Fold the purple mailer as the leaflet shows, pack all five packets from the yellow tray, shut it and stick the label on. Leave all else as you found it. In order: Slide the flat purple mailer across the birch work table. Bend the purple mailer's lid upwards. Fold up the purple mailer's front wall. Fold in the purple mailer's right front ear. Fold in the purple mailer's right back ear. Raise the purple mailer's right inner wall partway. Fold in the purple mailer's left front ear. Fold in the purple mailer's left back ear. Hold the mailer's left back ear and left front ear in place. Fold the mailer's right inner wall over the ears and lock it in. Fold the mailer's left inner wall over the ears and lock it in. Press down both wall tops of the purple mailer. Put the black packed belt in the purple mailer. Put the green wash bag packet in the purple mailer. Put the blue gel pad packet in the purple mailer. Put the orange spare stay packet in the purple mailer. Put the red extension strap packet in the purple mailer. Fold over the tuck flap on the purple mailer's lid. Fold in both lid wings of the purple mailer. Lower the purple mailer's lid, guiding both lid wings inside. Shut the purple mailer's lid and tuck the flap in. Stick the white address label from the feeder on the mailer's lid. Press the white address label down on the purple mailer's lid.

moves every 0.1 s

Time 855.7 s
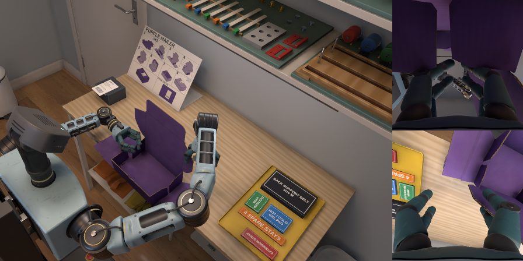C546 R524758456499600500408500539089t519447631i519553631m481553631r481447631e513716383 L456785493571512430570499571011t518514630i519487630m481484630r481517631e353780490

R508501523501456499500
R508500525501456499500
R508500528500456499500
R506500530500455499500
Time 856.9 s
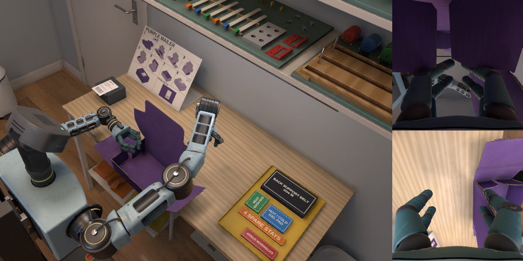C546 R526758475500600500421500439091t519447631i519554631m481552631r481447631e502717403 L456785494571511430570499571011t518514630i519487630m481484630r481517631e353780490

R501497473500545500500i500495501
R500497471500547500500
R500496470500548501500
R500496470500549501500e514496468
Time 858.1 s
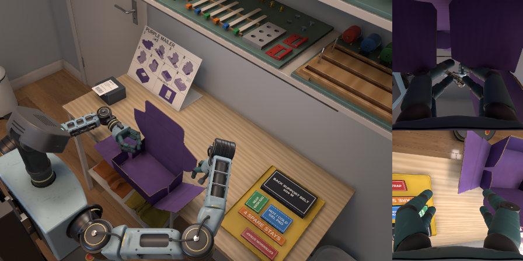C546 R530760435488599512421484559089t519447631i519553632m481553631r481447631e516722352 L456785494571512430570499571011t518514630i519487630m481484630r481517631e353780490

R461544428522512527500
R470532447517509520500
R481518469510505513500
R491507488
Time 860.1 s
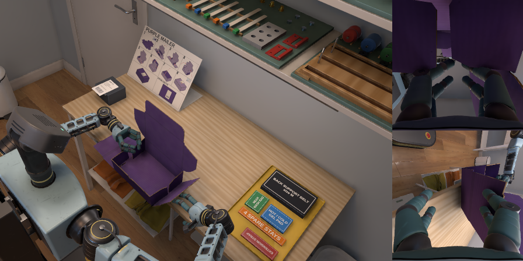C546 R508789424443559556458420542089t519447631i519553632m481553632r481447631e508735327 L456785493571511430570499571011t518514630i519487630m481484630r481517631e353781490

R452484551517500516500
R450489553516500514500i500500499
R450495552512500511500
R456501546505501504500
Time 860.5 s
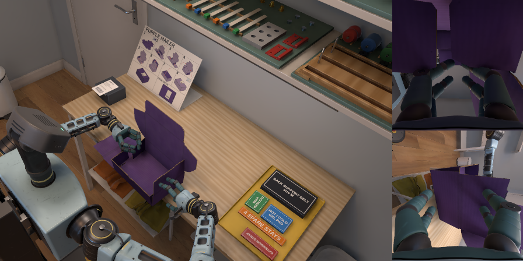C546 R492786440435541564470409529089t519447631i519553631m481553632r481447631e511737334 L456785493571511430570499571011t518514630i519487630m481484630r481517631e353780490

R463505538497501497500
R473507527490500490500m500501499
R480508519485500486500
R486512514482500483500
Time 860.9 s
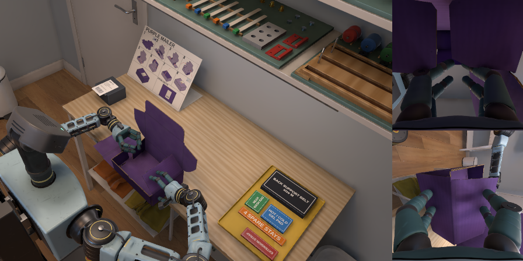C546 R485788447438550561464413535089t519447631i519552631m481553631r481447631e514737341 L456785493571511430570499571011t518514630i519487630m481484630r481517631e353780490

R489515512482500483500i500501501
R493513508486500486500
hold
hold
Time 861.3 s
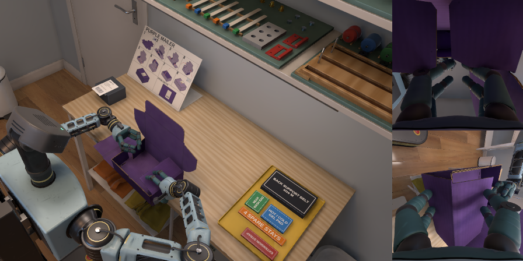C546 R482792449448568551452427548091t519447631i519554631m481554630r481447631e516733348 L456785493571511430570499571011t518514630i519487630m481484630r481517631e353780490

hold
Ri500499500m500500501
hold
Ri500501500m500498501r500505500
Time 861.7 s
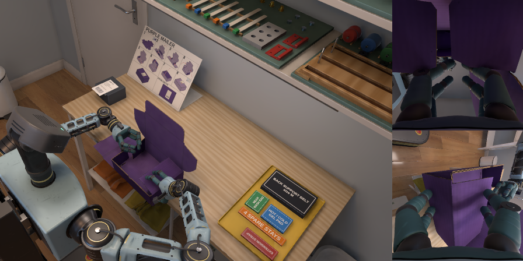C546 R482792449448569551451427548091t519447631i519554631m481554631r481447631e516732349 L456785493571511430570499571011t518514630i519487630m481484630r481517631e353780490

R499502502498500498500m500499500
R498503502497500497500t500505501i500493501m500493501r500507501
R498504503494500495500t500507501i500490501m500490501r500508501e503490511
R498505503492500493500
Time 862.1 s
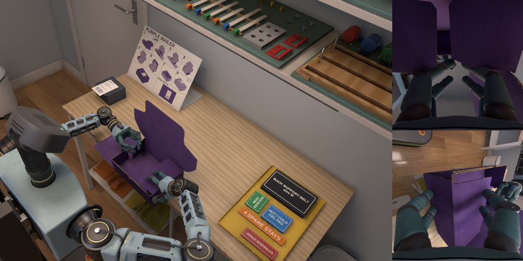C546 R482793449450571549449430550087t519449631i519552632m481552631r481449631e516731350 L456785493571511430570499571011t518514630i519487630m481484630r481517631e353780490

R497505503491500492500r500508501
R497506502491500491500i500496501m500495501
R498506502491500491500
R498506502491500491500
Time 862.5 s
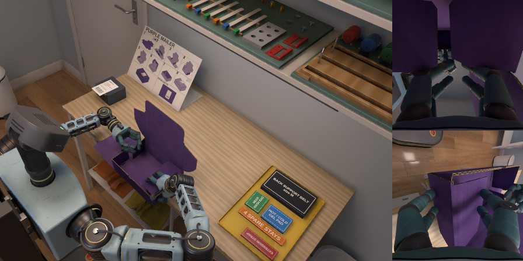C546 R482795450458580542443441556078t519453632i519547632m481547632r481454632e517728355 L456785493571511430570499571012t518514630i519487630m481484630r481517631e353780490

R498506502491500492500i500498500
R499506501491500492500
R499506501492500492500i500497500m500498500r500501500
R500506500492500492500i500498500
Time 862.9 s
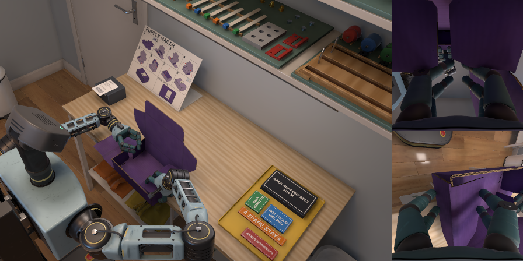C546 R482797450464586535439449561076t519454632i519546632m481546632r481456632e517725360 L456785493571511430570499571012t518514630i519486630m481484630r481517631e353780490

R500505500492500492500t500504499i500494499m500494499r500505499
R500505500492500493500r500505500
R500505500492500493500t500505499i500493499m500493499r500506499
R501505499492500493500t500506499i500492499m500492499r500507499e498488517
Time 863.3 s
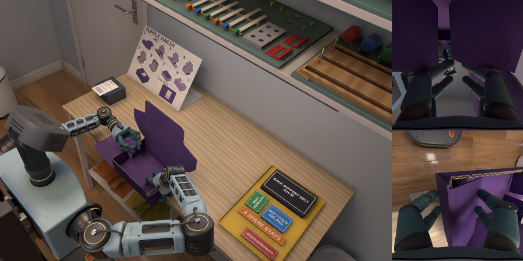C546 R482798449472592528435460564067t519459631i519541631m481541631r481461631e517722364 L456785493571511430570499571012t518514630i519486630m481484630r481517631e353780490

R501504499493500493500t500507499i500491499m500491499r500508499
Rt500507500i500491500m500490500r500508500
Rt500507500i500491499m500490499r500509499
hold
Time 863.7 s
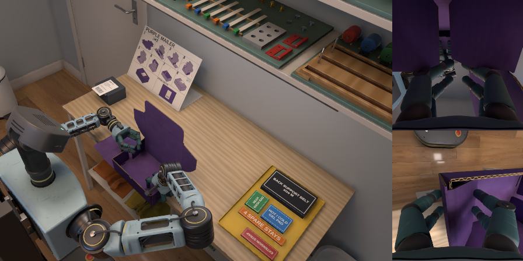C546 R483799449477594523433467566053t519465631i519535631m481535631r481465631e516719368 L456785493571511430570499571012t518514630i519486630m481484630r481517631e353781490

Rm500494499
Ri500496500 L500500500500500500500
Rm500496500
hold
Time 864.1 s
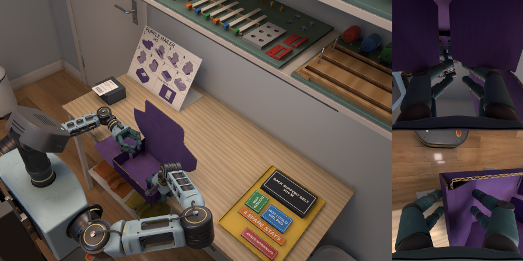C546 R483799449477595523433467566051t519466631i519533631m481533631r481466631e516719368 L456785493571512431570498571014t518515630i519485630m481484630r481517631e353780490

hold
hold
L499505500498500500500
R499500501499500499500 L498508500497500500500
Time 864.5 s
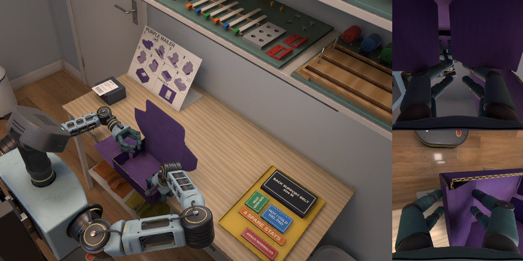C546 R483799449477594523433467566051t519466631i519533631m481533631r481466631e516719368 L456785494571511430570499571016t518516630i519484630m481484630r481517631e353780490

R500501500497500497500 L498509500
R500502500495500495500
R501503500494500494500t500503500
R501503499493500494500
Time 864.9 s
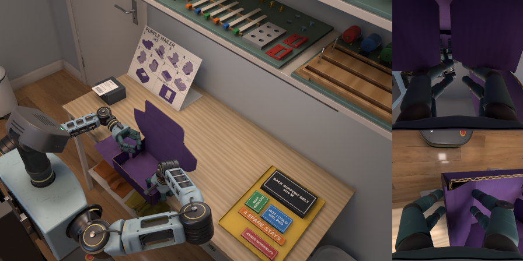C546 R483800449481596520431472567049t519467631i519532631m481532631r481468631e516718371 L456785494571511430570499571014t518515630i519485630m481484630r481517631e353780490

R501503499493500494500 L499508500498500500500
R502503498493500494500
R502504498493500493500t500506499i500492499m500492499r500508499
R502504498493500493500t500506499i500492499m500492499
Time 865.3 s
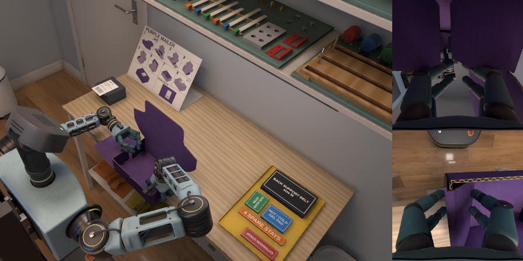C546 R484801448488599512430483569042t519472630i519529630m481529630r481473630e515716375 L455785494571511430570500571013t518515630i519486630m481484630r481517631e353780490

R502503498493500493500t500506499i500492499m500491499r500506499
R502502498493500493500t500505500i500491499m500491499r500507500
R502502498493500493500t500506499i500491498m500490498r500508499
R503502498493500493500t500506499i500489498m500489498r500509498
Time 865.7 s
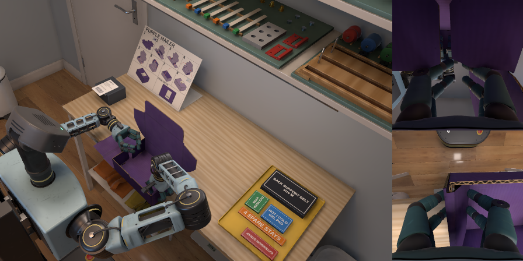C546 R484801447496600505429493570029t519478630i519523630m481523630r481479630e513715380 L455785494571511430570500571013t518515630i519486630m481484630r481517631e353780490

R503502498493500493500t500507498i500488497m500488497r500510497
R503501498493500494500t500507499i500489497m500488497r500511497
Rt500507499i500488497m500488497r500511498
R502500498497500497500i500487496m500486496r500512497
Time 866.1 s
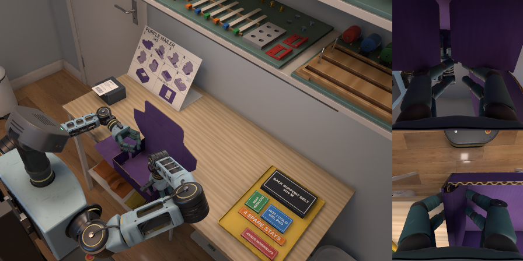C546 R485802447501600499429502570021t519482629i519520630m481520630r481483629e512713384 L455785494571511430570499571012t518515630i519486630m481484630r481517631e353780490

Rt500507498i500485495m500485495r500512496
Rt500508498i500484495m500483494r500514495
R501501498t500508497i500482494m500482493r500515494
Rt500509496i500481493m500480492r500516493
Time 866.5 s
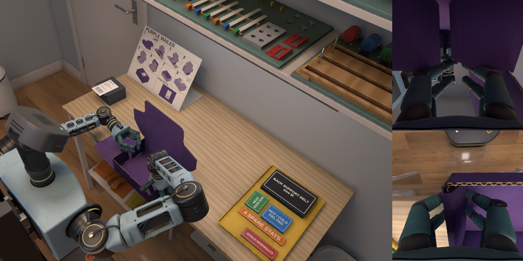C546 R485802447502600499429503570021t519483630i519520630m481520630r481483630e511713385 L455785494571511430570499571012t518515630i519486630m481484630r481517631e353780490

Ri500480492m500479492r500517493
Rt500510496i500479492r500518492
Rt500511496i500478491m500478491r500519491
Rm500478491r500520491
